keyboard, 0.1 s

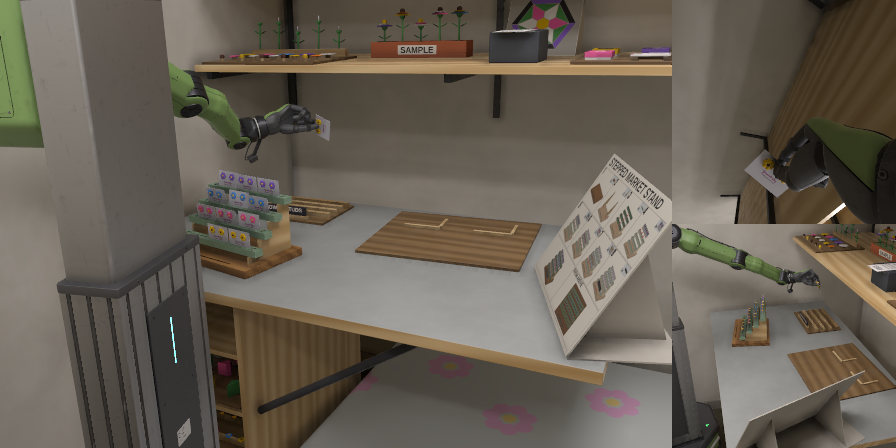R -68 281 1835, 96 10 -25, 27 -42 87, 0, tips 21 47 122, 21 58 126, 6 34 78, -10 33 67. Base. Camera 559, -1 30 95, 100 3 0

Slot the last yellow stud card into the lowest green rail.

> d1 B -2 0 1.0
